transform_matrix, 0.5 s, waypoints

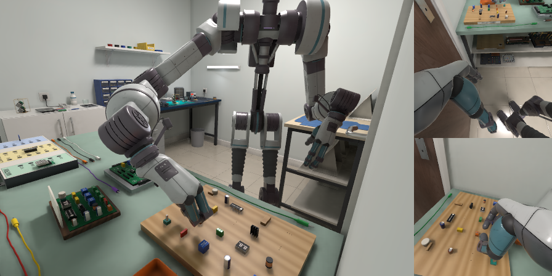R 720 -245 50, -26 23 -94, 67 74 0, 4, tips 24 41 133, 27 76 135, 9 55 93. L 256 187 50, -40 -26 -88, -91 25 34, 119, tips 21 14 152, 30 -130 154, 6 -130 154. Base. Camera 1132 -182 376, -95 -8 -31, -9 100 2
right matrix: -0.696 0.671 -0.256 0.720 0.628 0.742 0.234 -0.245 0.346 0.002 -0.938 0.050; gripper: 0.004; thumb: 0.024 0.041 0.133; index: 0.027 0.076 0.135; middle: 0.009 0.055 0.093
left matrix: -0.128 -0.907 -0.401 0.256 -0.933 0.247 -0.261 0.187 0.336 0.341 -0.878 0.050; gripper: 0.119; thumb: 0.021 0.014 0.152; index: 0.030 -0.130 0.154; middle: 0.006 -0.130 0.154
base: 0.000 0.000 0.000

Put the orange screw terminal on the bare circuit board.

right matrix: -0.692 0.677 -0.251 0.709 0.636 0.736 0.230 -0.229 0.340 -0.001 -0.940 0.033; gripper: 0.003; thumb: 0.024 0.042 0.133
left matrix: -0.128 -0.907 -0.401 0.256 -0.933 0.247 -0.262 0.187 0.337 0.341 -0.878 0.050; thumb: 0.021 0.013 0.152
